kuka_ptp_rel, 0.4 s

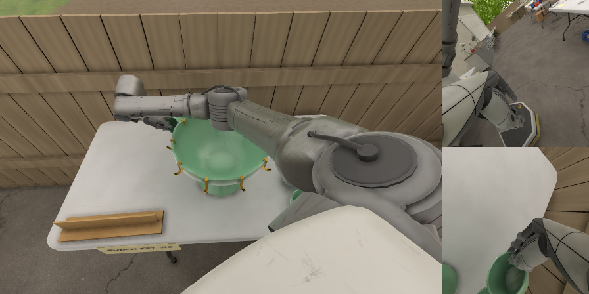R joints 62 27 -63 62 48 -90 7, 730 -242 127, -36 -64 -68, 71 28 -64, 0, tips 17 40 134, 25 55 135, 6 56 135, -11 47 60. L joints 96 69 -90 116 128 -104 -137, 484 300 352, 0 0 -100, 93 -37 0, 21, tips 14 -25 134, 16 -76 135, 7 -47 80, -11 -43 71. Torso joints 773. Base. Head -38 50. Camera 118 -46 726, 50 -39 -77, -61 -79 0

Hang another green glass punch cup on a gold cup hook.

R: PTP_REL {A1 0.52, A2 -2.81, A3 -3.34, A4 2.69, A5 -0.99, A6 -7.14, A7 -0.51}
R: GRIP(0.1)
R: SET_thumb({thumb_x -1.0, thumb_y 0.2, thumb_z 0.1})
L: PTP_REL {A1 -0.02, A2 -0.03, A3 0.00, A4 -0.05, A5 -0.02, A6 -0.01, A7 -0.03}
L: GRIP(20.2)
